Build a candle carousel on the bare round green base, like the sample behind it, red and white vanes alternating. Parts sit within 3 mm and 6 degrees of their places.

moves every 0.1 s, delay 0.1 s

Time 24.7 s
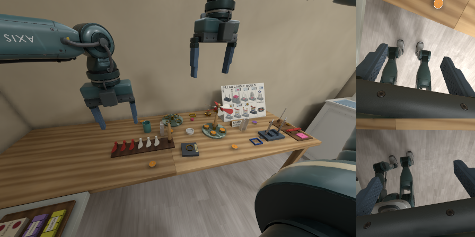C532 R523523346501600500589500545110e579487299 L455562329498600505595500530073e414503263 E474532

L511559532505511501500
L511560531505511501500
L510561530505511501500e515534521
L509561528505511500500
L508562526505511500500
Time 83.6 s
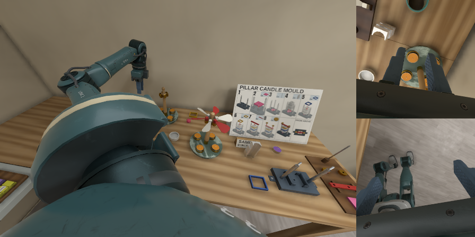C541 R619519209500600499549500413110e575483152 L438586401486599499491500600032e418544332 E561541

L440527476501462496500e473505466
L441528477502462496500e477510467
L440528478502462497500e482513471
L441529478502462497500
L442529478502462498500
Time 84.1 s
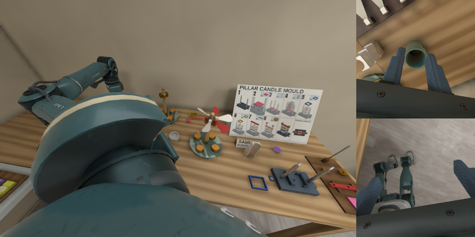C541 R619520209500600499549500413110e575483152 L407601389496600495429500570032e407549316 E561541

L442529479503463498500e491514478
L442530479503464498500e494515483
L443531479503470499500e497515487
L447530481502478500500e500511495
L458526485502486501500e501510501
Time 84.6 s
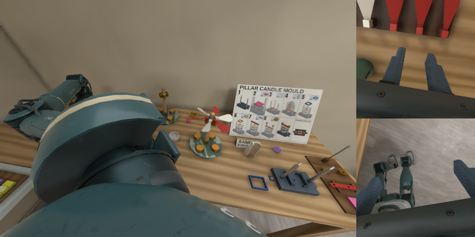C541 R619520209500600499549500413110e575483152 L377617377501600499402501520032e405556308 E561541

L471520491501493501500e504508503
L484513495
L493509498500500500500
L498505500
hold
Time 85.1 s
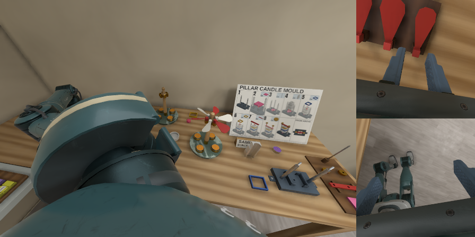C541 R619520209500600499549500413110e575483152 L368624374500600500401500513032e406558310 E561541

hold
L500500500
hold
L499505500
L498514501
L498518502500501500490
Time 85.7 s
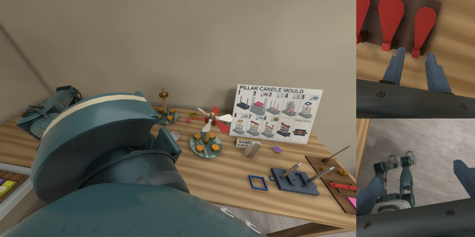C541 R619520209500600499549500413110e575483152 L368626375500600500401500513032e407560311 E561541

L499515502
L500509501
hold
hold
L500500500500500500486
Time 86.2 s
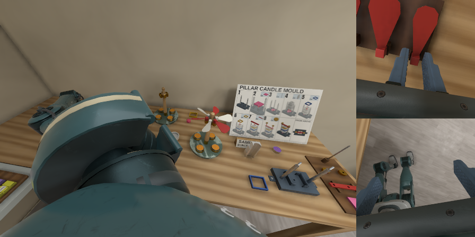C541 R619520209500600499549500413110e575483152 L368631375500600500401500514022e408561313 E561541

hold
hold
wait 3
L500495500500500500490
L500491500
L499487500
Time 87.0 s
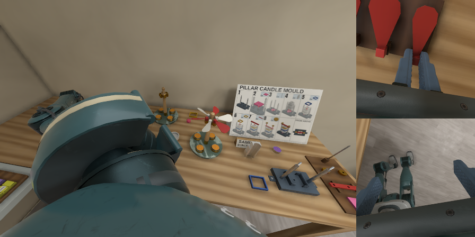C541 R619520209500600499549500413110e575483152 L368629375500600500401500514011e408560313 E561541

L501485500
L505479501
L513473504500499500500
L528469509500497500500e493489489
L543467514500493500500e495492492
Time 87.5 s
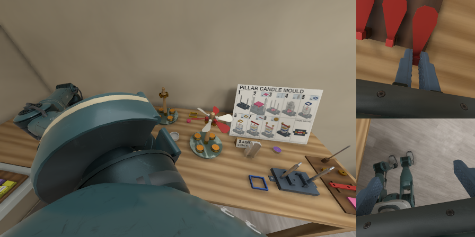C541 R619520209500600499549500413110e575483152 L371619376500600500401500513011e405555309 E561541

L552468517499488500500e498492500
L555469518499482500500e501492506
L558471519499478500500e504494512
L558472519499475500500e507495518
L558474519499474499500e509495521
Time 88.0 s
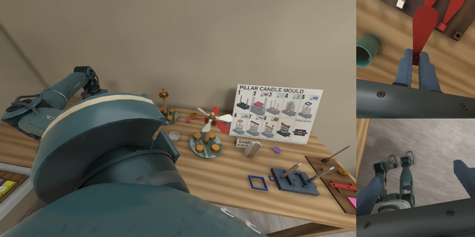C541 R619520209500600499549500413110e575483152 L399602386499600499401499485011e405552312 E561541

L558474519499474499500
L558474519499474499500e513486526
L558475519499473499500e516484529
L558475519499473499500e518483528
L558476519500473500500e521483530
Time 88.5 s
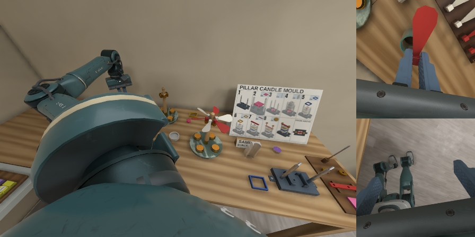C541 R619520209500600499549500413110e575483152 L430589396502600498419500441011e413545326 E561541

L559476519500474500500e526488532
L559476520499474499500e531495533
L559476521500474499500
L559477520500474499500
L557478519500475499500
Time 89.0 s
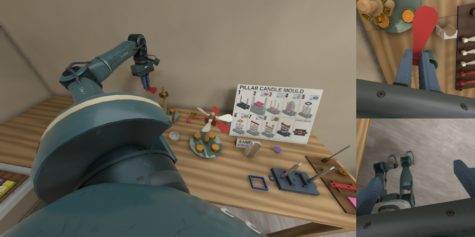C541 R619519209500600499549500413110e575483152 L461576406503600499454500411011e430540343 E561541

L552481517500478499500
L542490514500484499500
L530503510500489500500
L517520506501492500500
L509533504501494500500
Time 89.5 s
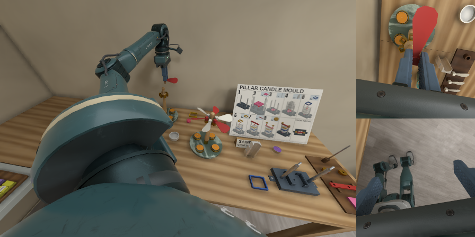C541 R619519209500600499549500413110e575483152 L483572413505600499484500401011e444539351 E561541

L503532502
L501524500500498499500
L500514500
L500508500
hold
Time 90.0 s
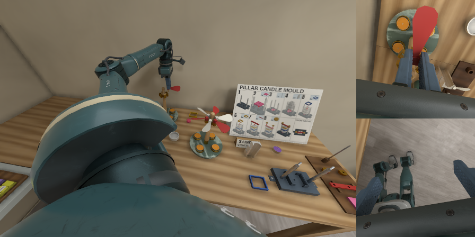C541 R619519209500600499549500413110e575483152 L485584414505600500489501401011e442540351 E561541

hold
hold
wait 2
L499500500
hold
hold
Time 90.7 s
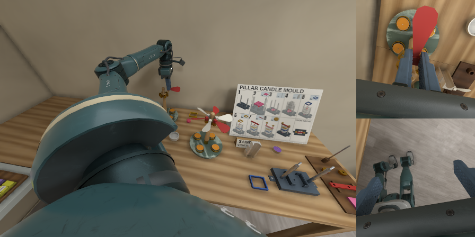C541 R619519209500600499549500413110e575483152 L485585414505600500489501401011e442540350 E561541

hold
L496504501499501502500
L492507501498502503500
L494510501
L498511500
L500510500
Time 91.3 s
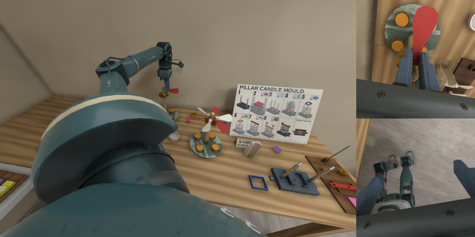C541 R619519209500600499549500413110e575483152 L482589414503600498487499401011e443541351 E561541

L500508500
hold
hold
hold
L500500500500500500510
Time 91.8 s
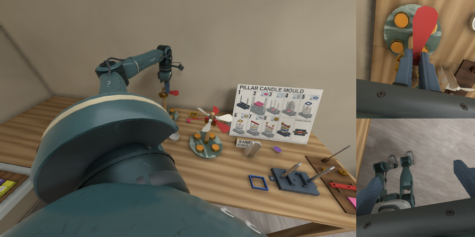C541 R619519209500600499549500413110e575483152 L482591414503600498487499401011e442541350 E561541

L500500500500500500504
hold
hold
L500495500
L500486500
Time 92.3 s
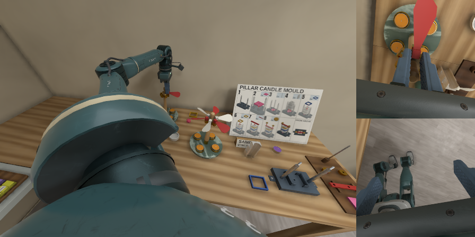C541 R619519209500600499549500413110e575483152 L482590414503600498487499401015e442541350 E561541

L500473500500501500500
L498459499500503500500
L494458496500505500517
L488472492500508500500
L477493487500513501500
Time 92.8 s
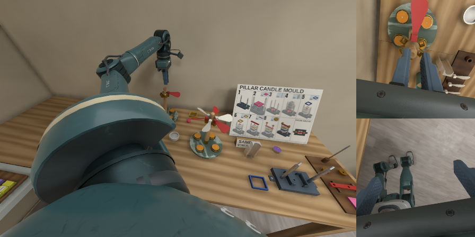C541 R619519209500600499549500413110e575483152 L479573412503600498478499402030e443540351 E561541

L466512481500519501500
Re501500500 L457524475500525500500e454504472
L452530471500530500500e452506466
L450532470500532500500e455504463
L448533469500533500500e458502459
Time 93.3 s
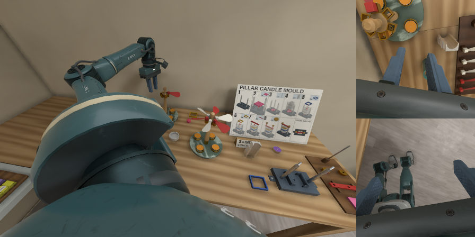C541 R619519209500600499549500413110e575483152 L458585400501600498438499421032e421541336 E561541

Re500500500 L449532470500533500500e464504459
L449532470500533500500e469504458
L450532471501533500500e474505459
L449533471501533500500e477505458
L450534471501533500500e481508459
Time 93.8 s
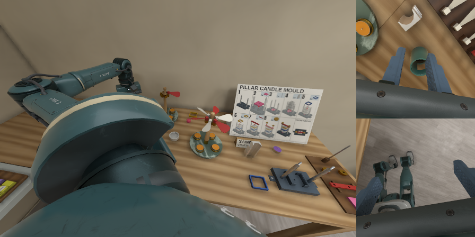C541 R619519209500600499549500413110e575483152 L428604383500600500403500475032e405543314 E561541

L450535470500532500500e485508462
L454534472500528500500e489507468
L458532476500520500500e492507471
L467527481500513500500e495509478
L478521487
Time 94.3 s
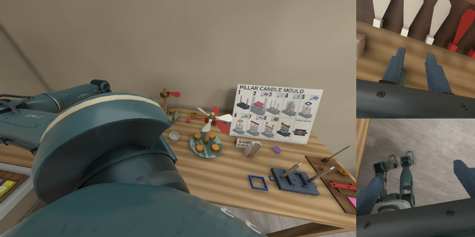C541 R619519209500600499549500413110e575484152 L408619371500600500401500511032e400548297 E561541

L488514494500502500500
L494509497500501500500e500499500
L498505499e500497502
L500502500e500497502
hold
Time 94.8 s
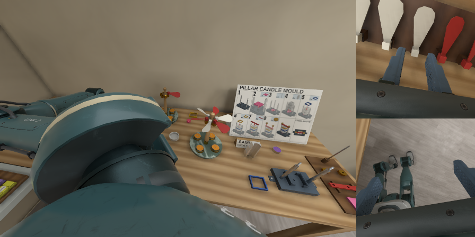C541 R619520209500600499549500413110e575484152 L405624369500600500401500514032e400548296 E561541

hold
hold
L500506500500501500500e500494502
L500512500500501500490e501492507
L499516499e502491509
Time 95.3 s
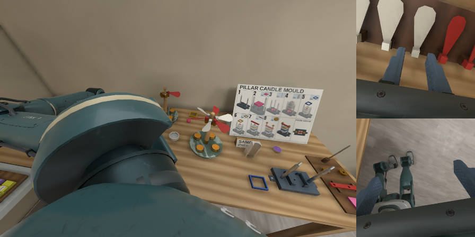C541 R619519209500600499549500413110e575483152 L405625369500600500401500515029e400546298 E561541

Re500498500 L499517500e502492509
L500514500e502496508
Re499503501 L500508500e500501502
L500502500
hold
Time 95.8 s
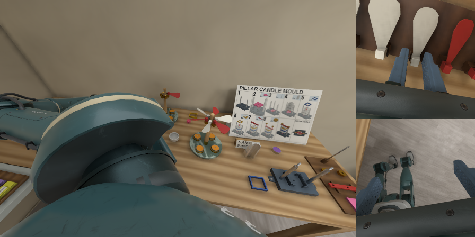C541 R619520209500600499549500413110e575483152 L405632369500600500401500515022e401545301 E561541

L500499500
L500500500500500500485
hold
hold
hold
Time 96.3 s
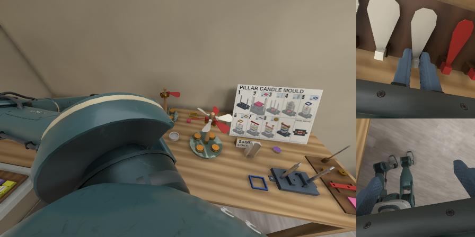C541 R619520209500600499549500413110e575483152 L405632369500600500401500515012e400545300 E561541

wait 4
L500501500
hold
hold
L500496499
L500491499
L500486500
L501483501
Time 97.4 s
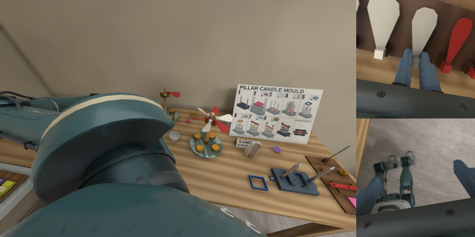C541 R619519209500600499549500413110e575483152 L405629368500600500401500515012e400543300 E561541

L505476504500501500500
L512471508500502500500
L525466518499509500500e504491513
L537464526498518500500
L545464532497529500500
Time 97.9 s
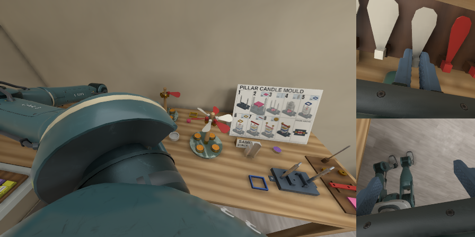C541 R619520209500600499549500413110e575483152 L412616374500600500403500523012e402538305 E561541

L547465534497537500500
L547466535497541501500e521498542
L547468535497541501500e525502543
L548468536497541501500e529501542
L548469536498541502500e534501543
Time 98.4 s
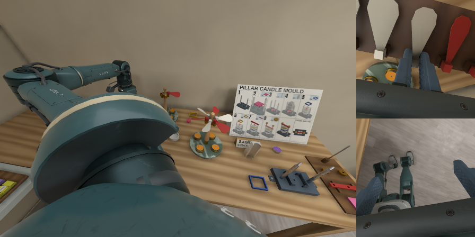C541 R619519209500600499549500413110e575483152 L439596394495600495445502584012e414535327 E561541

L549470536498541503500e538506541
L548472536499540503500
L545476535499533502500
L540482530499524502500
L531490522500514501500
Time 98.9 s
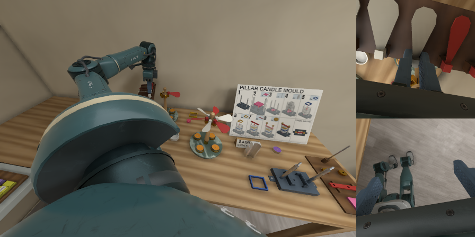C541 R619520209500600499549500413110e575483152 L463584411488599495505506600013e436539347 E561541

L523498519
L513508519504503499500
L505512519
L500513518
hold
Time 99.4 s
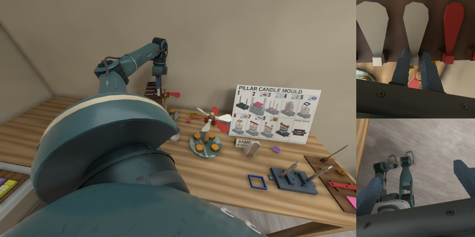C540 R619520209500600500549500413110e575484153 L469582414487599494510508599020e442541352 E561541

hold
hold
hold
hold
hold
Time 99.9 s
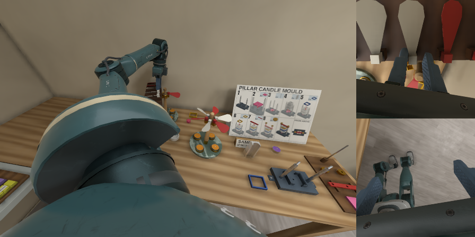C540 R619520209500600500549500413110e575484153 L469583414487599493510508599023e442541352 E561541

hold
hold
hold
hold
hold
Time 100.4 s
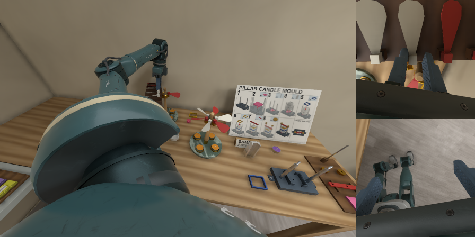C540 R619520209500600500549500413110e575484153 L469583414487599493510508599023e442541352 E561541

hold
hold
hold
hold
hold
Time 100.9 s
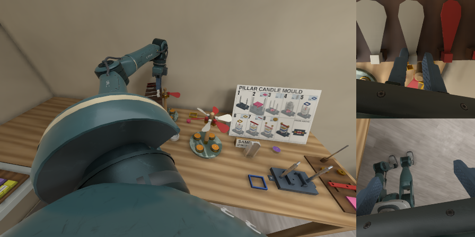C540 R619520209500600500549500413110e575484153 L469583414487599493510508599022e442541352 E561541

hold
hold
hold
hold
hold
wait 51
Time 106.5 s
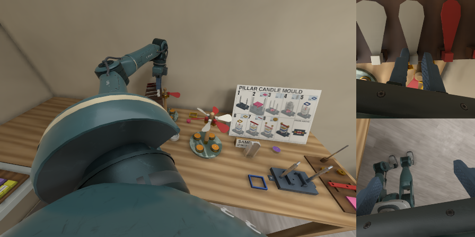C540 R619520209500600500549500413110e575484153 L469583414487599493510508599020e442541352 E561541

hold
hold
hold
hold
hold
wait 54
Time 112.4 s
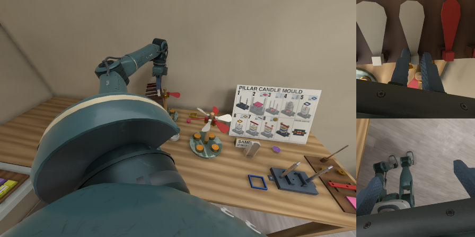C540 R619520209500600500549500413110e575484153 L469583414488599493510508599017e442541352 E561541

hold
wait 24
L498507516505500500500
L498507515504498500500
L498506514503496501500
L498506513503495501500
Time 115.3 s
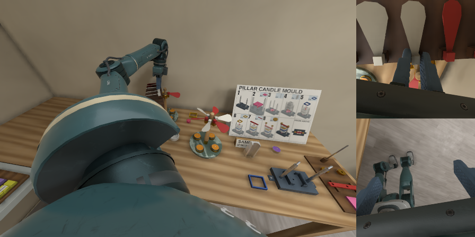C540 R619520209500600500549500413110e575484153 L469583413487599491507510599015e444541353 E561541

L498505512503495501500
L498505510502494500500
L498504509502494500500
L499503508501494501500
L498502506500493501500
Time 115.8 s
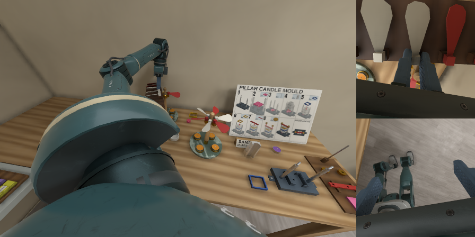C540 R619520209500600500549500413110e575483153 L469583412487598486496514599013e446541353 E561541

L499502505500493501500
L498502504500494501500
L499501503500495501500
L499501502500495500500
L498500501500496500500
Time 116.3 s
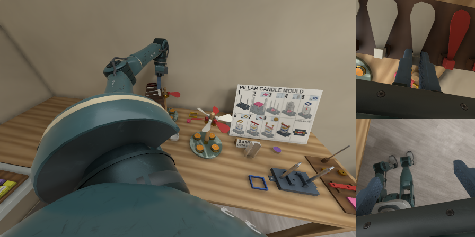C541 R619520209500600499549500413110e575483152 L470583411488597481486517598011e448541353 E561541

L496499499
L495498497
L494497494
L493496493
L493496493
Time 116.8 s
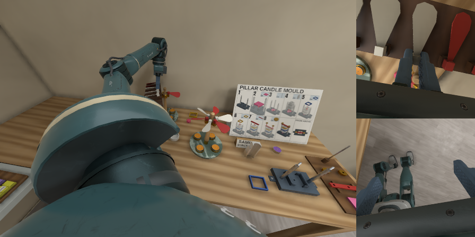C541 R619520209500600499549500413110e575483152 L468582409488598482485516598011e444541351 E561541

L493496493499499500500
L493496492
L492496492500498501500
L489497491500497501500
L486498490500495500500
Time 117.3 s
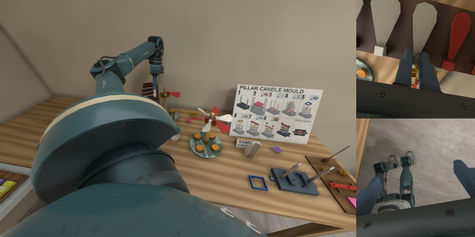C541 R619520209500600499549500413110e575483152 L463581406488598482482516597011e438539348 E561541

L482498488500493500500
L480499487500491501500
L478499486500488501500
L478500486501486501500e479498485
L478500486501486501500e480497484
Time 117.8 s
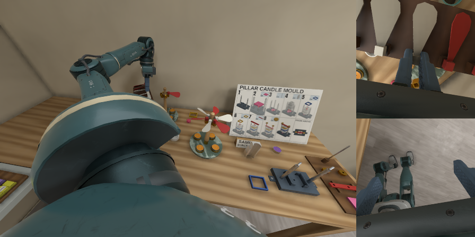C541 R619520209500600499549500413110e575483152 L453580399491598481464515592011e427537341 E561541

L479501486501486501500e481492483
L479502486501486501500e481487481
L478503487501485501500e483485481
L478503486501485501500e483490480
L477504486501484501500e484495481
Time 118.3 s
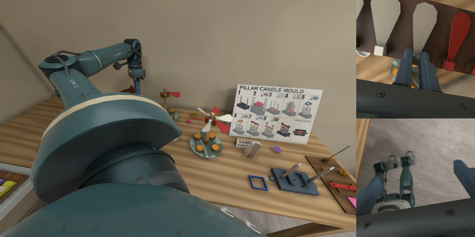C541 R619519209500600499549500413110e575483152 L442582392495598482441512580011e418532331 E561541

L477505486501484501500
L477507485500484501500
L478508485500484501500
L477509485501483502500
L477509485501483502500
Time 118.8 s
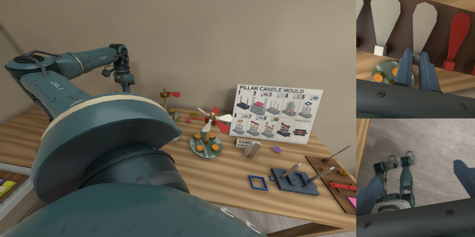C541 R619520209500600499549500413110e575483152 L430586384498599483420509559011e410530321 E561541

L477510485500484502500
L478510486500484501500
L478510486500484501500e491503483
L477511485500484502500
L477511485500485502500
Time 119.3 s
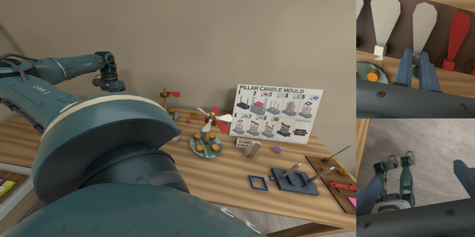C541 R619519209500600499549500413110e575483152 L416593376500599484405505530011e405530311 E561541

L477511485500487501500
L477511485500490501500
L480509487500493501500
L484507490
L490504493
